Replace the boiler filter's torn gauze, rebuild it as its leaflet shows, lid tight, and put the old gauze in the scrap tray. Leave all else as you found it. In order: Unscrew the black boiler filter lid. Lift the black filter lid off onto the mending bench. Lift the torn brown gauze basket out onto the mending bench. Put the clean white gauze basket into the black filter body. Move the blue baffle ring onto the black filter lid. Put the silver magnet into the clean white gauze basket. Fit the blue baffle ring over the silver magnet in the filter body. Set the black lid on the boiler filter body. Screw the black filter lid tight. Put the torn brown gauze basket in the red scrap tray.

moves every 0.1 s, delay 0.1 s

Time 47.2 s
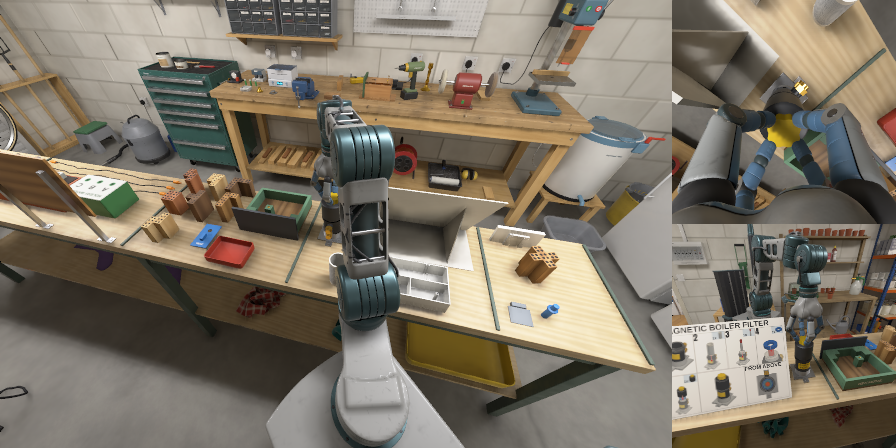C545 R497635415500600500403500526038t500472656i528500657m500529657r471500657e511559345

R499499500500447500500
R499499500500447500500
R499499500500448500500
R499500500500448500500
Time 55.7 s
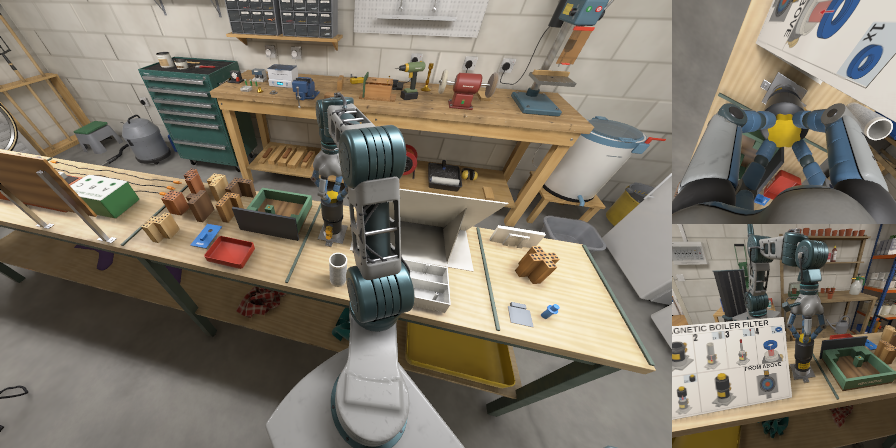C545 R497633415500600500454500411038t500472656i528500657m500529657r471500657e515559346

R501500500
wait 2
R500502500
R500504500
hold
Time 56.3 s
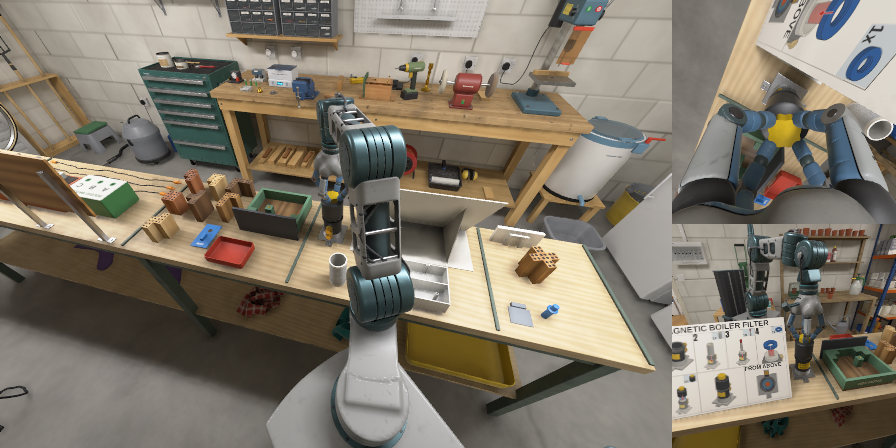C545 R497634415500600500454500411038t500472656i528500657m500529657r471500657e516559346

R499501499
R499499499
hold
hold
Rt500513495i480500491m500479491r520500491
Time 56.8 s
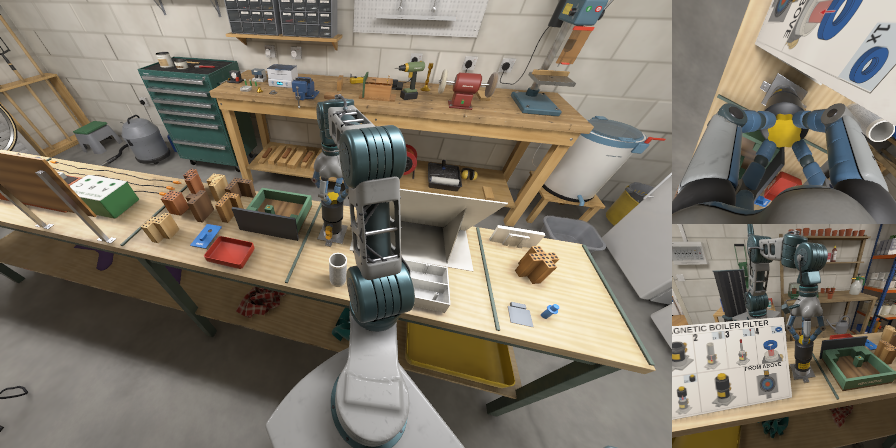C545 R497635415500600500454500411039t500472657i529500657m500530657r471500657e516559346

Rt500499500i501500500m500499500r500500501
Rt500498500i502500500m500502500r498500500
R499500499500502499500t500496500i504500500m500504500r496500500
R499500499500508499500t500495500i505500500m500506500r495500500
R499500500500516500500t500494500i505500500m500505500r495500500
R500500500500528500500
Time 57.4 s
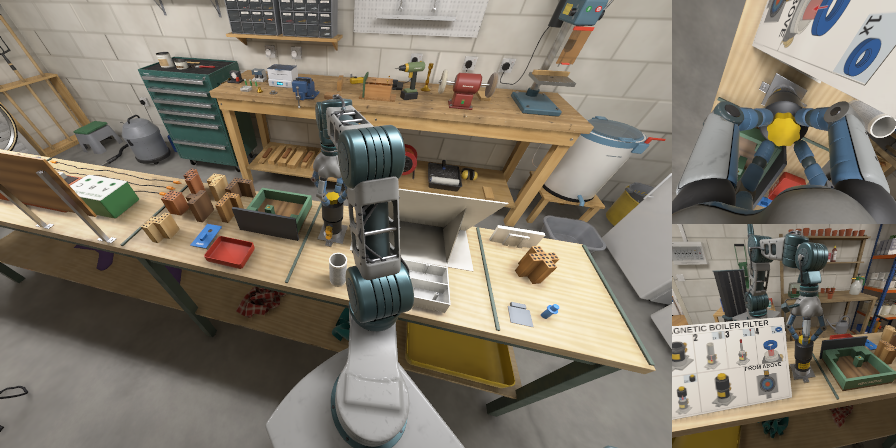C545 R497635415500600500447500415049t500466657i534500657m500535658r466500657e515559346

R501500500500538500500
R500499500500543500500t500500501
R500499500500541500500
R501500500500527500500
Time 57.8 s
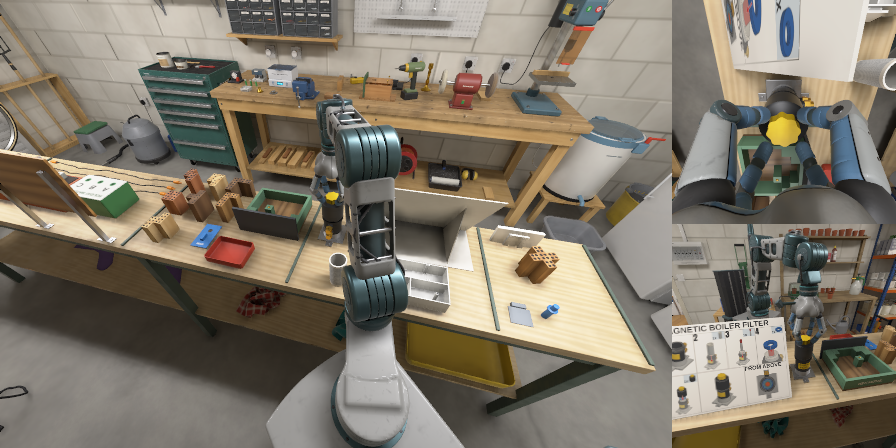C545 R497635415500600500411500455054t500463657i536500657m500537658r464500657e513559345

hold
hold
hold
R499500500
Rt500506500i496500500m500495500r505500500
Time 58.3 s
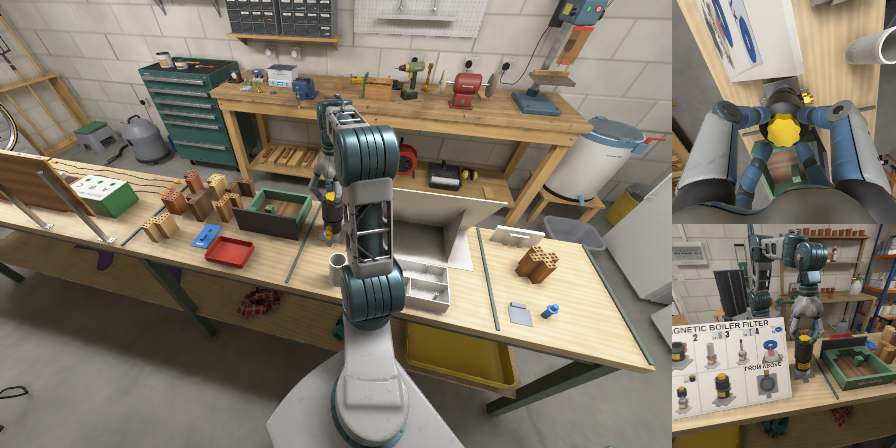C545 R498635415500600500405500470054t500464658i536500657m500537658r464500657e513559345

hold
Rt500506500i496500500m500495500
Rt500501499i496500500m500495499r505500500
Ri496500500m500495500r505500500
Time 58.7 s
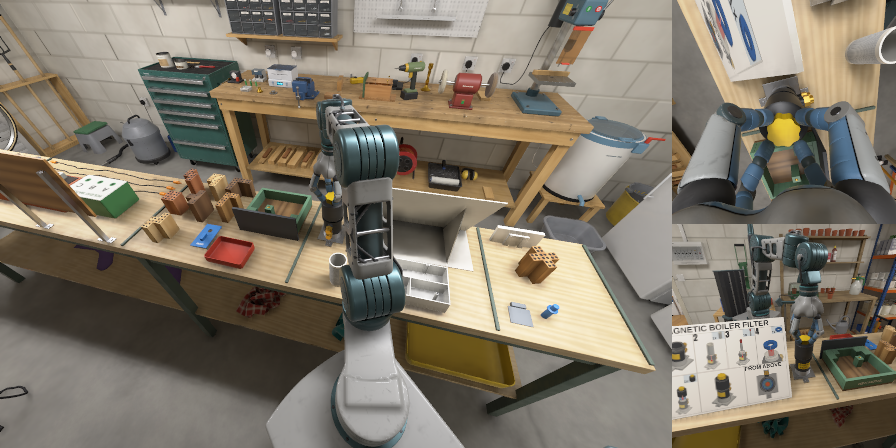C545 R497635415500600500405500470045t500469658i533500657m500532658r468500657e513559345

Ri496500500m500495500r499500500
Rt500505499i495500498m500494498r507500498
Rt500515494i480500491m500479490r522500490
Rt500524489i467500482m500466481r536500481
Rt500526486i463500478m500462476r539500476
R500499500500496500500t500525487m500463477r538500477
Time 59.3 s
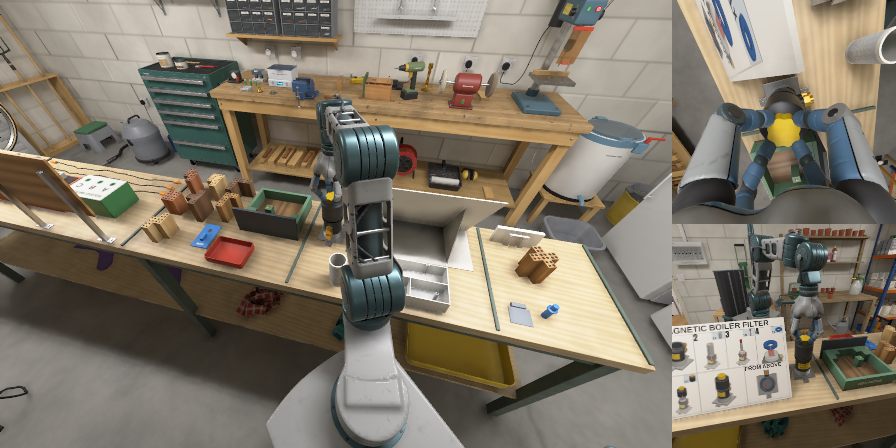C545 R497635415500600500405500470039t500470657i529500657m500528657r471500657e513559345

R500499500500488500500
R500499500500479500500
R500499500500470500500
R500498500500470500500
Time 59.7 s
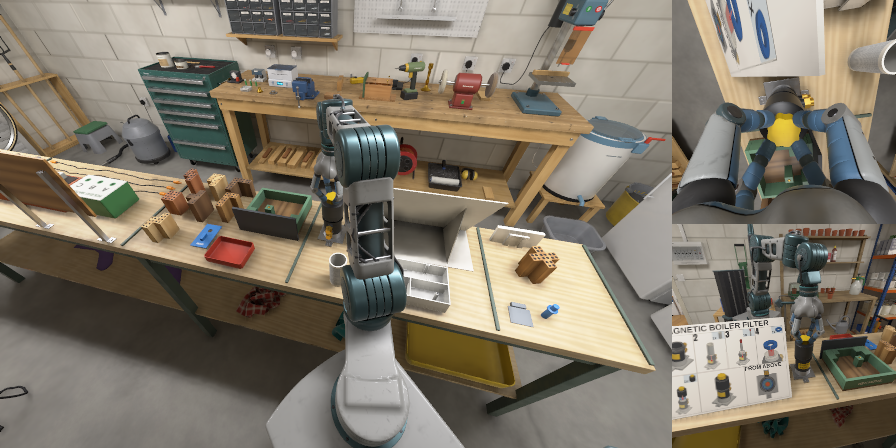C545 R497635415500600500409500458039t500470656i529500656m500528657r471500657e513559345

R500496501500481500500
R499494500
hold
hold
